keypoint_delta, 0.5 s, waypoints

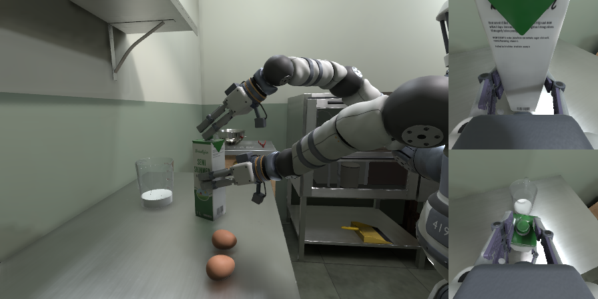R -39 57 644, -71 61 36, 44 -1 90, 38. L -34 193 640, -80 29 53, 55 0 84, 66. Camera 309, 0 17 98, 100 1 0

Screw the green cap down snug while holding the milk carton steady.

R490492594572515327462516322 L499501500498500497503500504
